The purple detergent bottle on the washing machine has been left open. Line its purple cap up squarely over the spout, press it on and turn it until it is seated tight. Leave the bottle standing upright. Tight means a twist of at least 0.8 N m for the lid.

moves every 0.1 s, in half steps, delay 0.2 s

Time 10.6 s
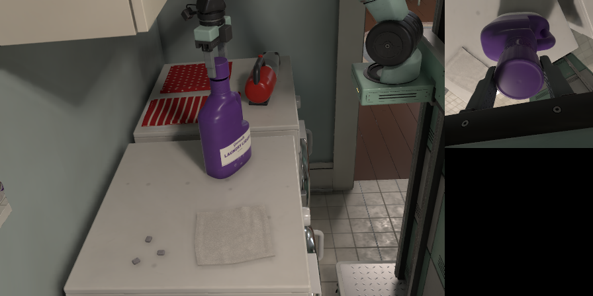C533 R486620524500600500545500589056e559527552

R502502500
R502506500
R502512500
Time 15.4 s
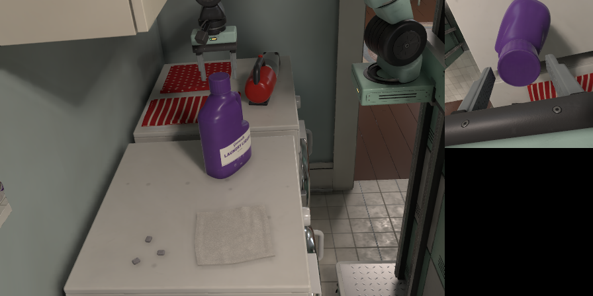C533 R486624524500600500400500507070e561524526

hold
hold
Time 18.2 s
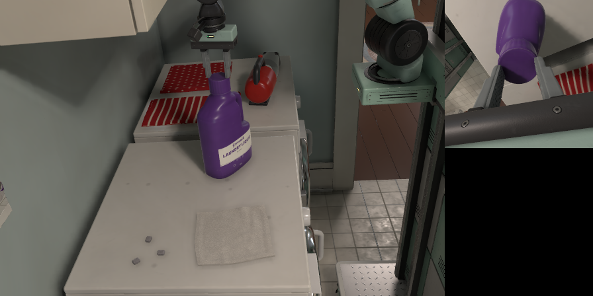C533 R485623524500600500404500528042e561525525

R504544499500520498500
R504544499500516498500
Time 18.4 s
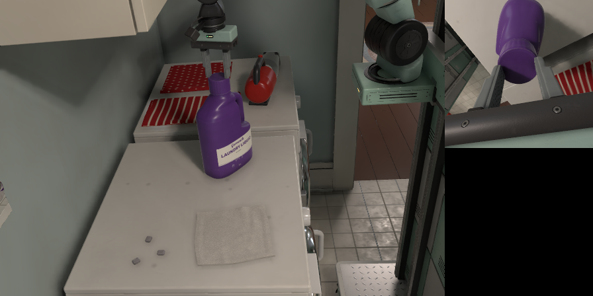C533 R485623524499600500407499536042e561525525

hold
hold
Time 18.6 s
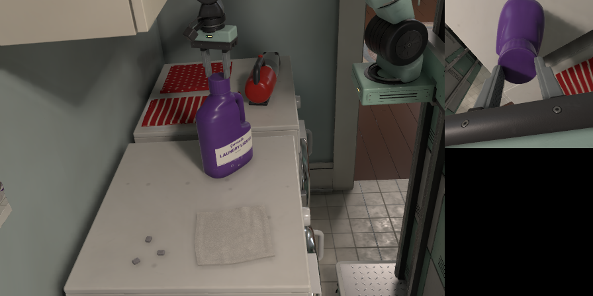C533 R485623524499600500409500541042e561525525

R504528501
R504512501500502498500
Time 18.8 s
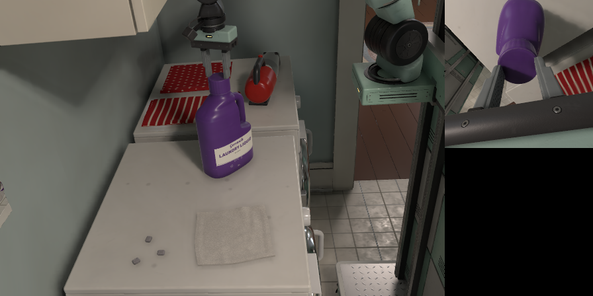C533 R485623524499600500409500543042e561525525

R504502501
R504492501500500500500
hold
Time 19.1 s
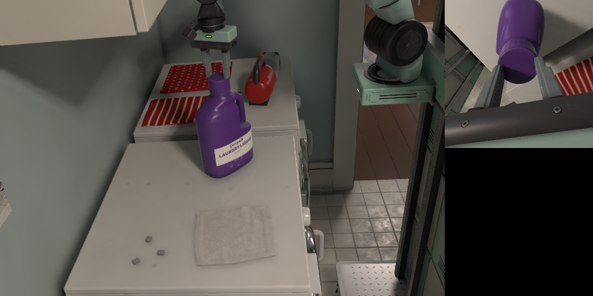C533 R485623524500600500409500542042e561525525

R504492499
hold
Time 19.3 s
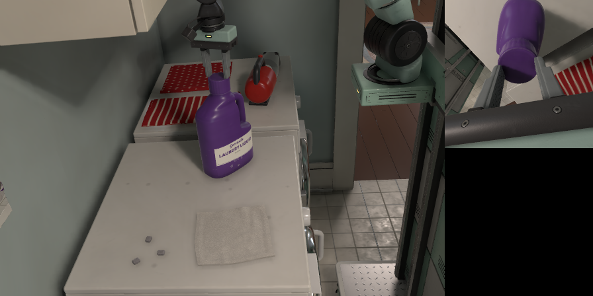C533 R485623524500600500409500542042e561525525

R502498499
hold
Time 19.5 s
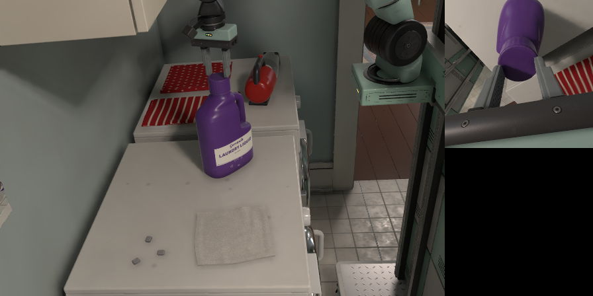C533 R486622525500600500409500542042e562524525

R504492491502500500540
R512478474502500500540
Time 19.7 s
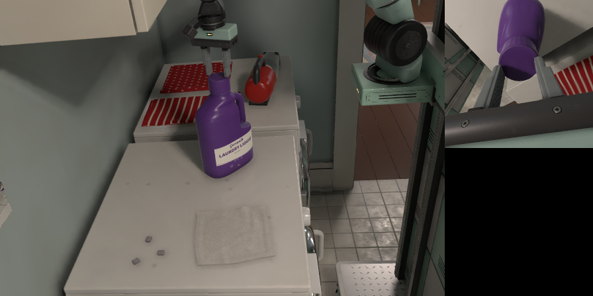C533 R486622524500600500409500542042e562524525

R524466450500500500540
R533466430500500500540
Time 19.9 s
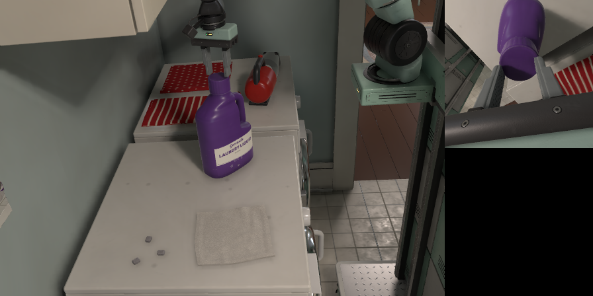C533 R486621524500600500410500543042e562524525

R538470419500500500535
R541476415
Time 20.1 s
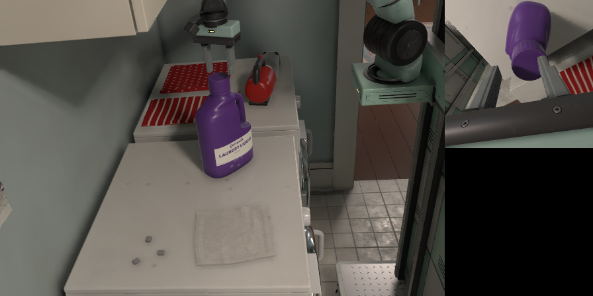C533 R488617518500600500410500543066e565523524

R537482425
R530490435
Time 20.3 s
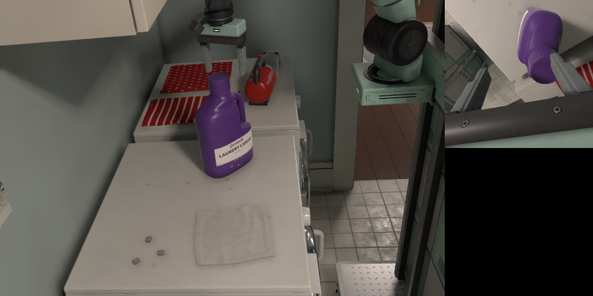C533 R492615511500600500410500543082e568522523

R521494458
R511498478
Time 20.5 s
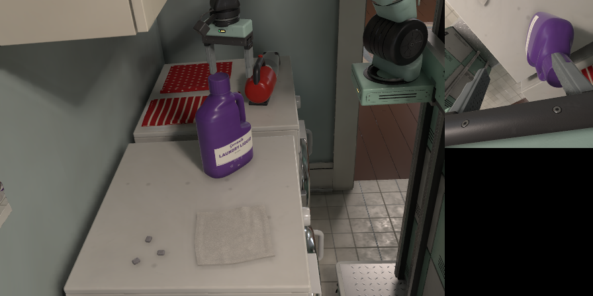C533 R495613505500600500410500543086e571521522

hold
hold
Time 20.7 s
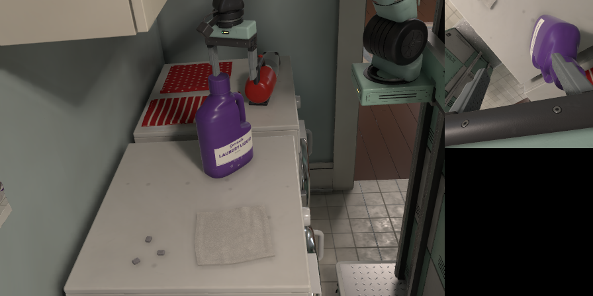C533 R497613500500600500410500543086e573521521

hold
hold
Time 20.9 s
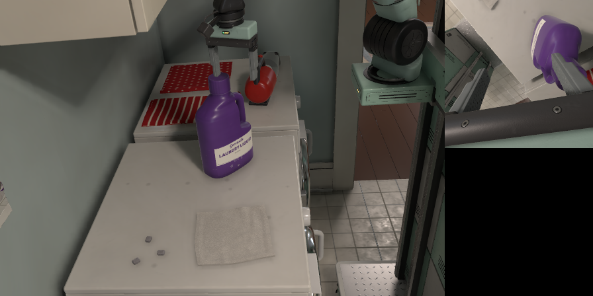C533 R497613499500600500410500543086e573521521

hold
hold
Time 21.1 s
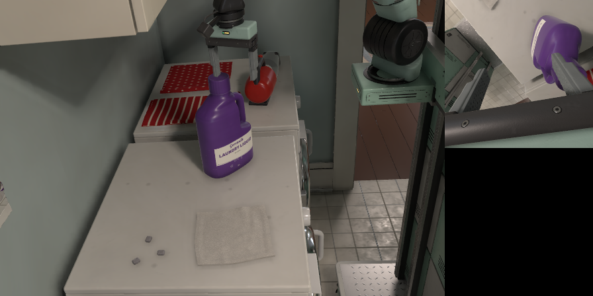C533 R497613499500600500410500543086e573521521

hold
hold
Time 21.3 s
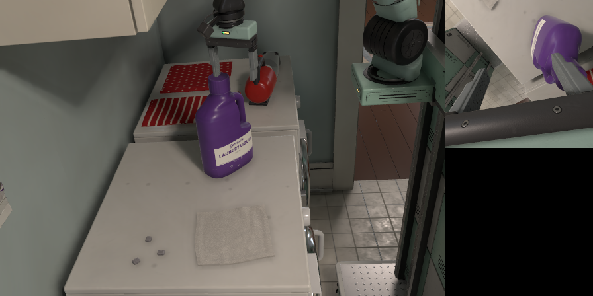C533 R497613499500600500410500543086e573521521

hold
hold
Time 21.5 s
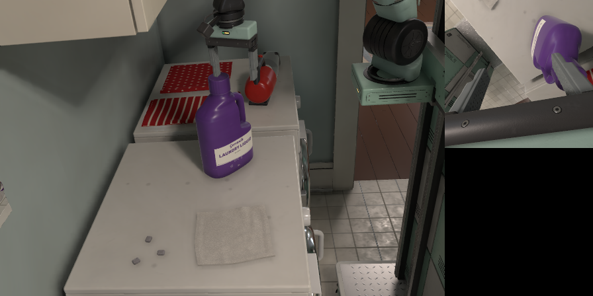C533 R497613499500600500410500543086e573521521

done
